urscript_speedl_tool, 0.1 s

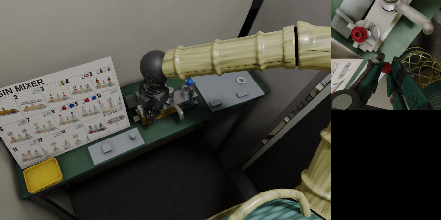R 13 698 438, -1 100 0, 73 1 -68, 16. Base. Camera 832, 7 84 54, 100 -8 0

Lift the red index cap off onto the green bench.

speedl(in_tool([-0.015, 0.032, 0.156, 0.02, -0.01, 0.47]), a=5)
rq_move(237)
set_base([0.000, 0.000, 0.00])
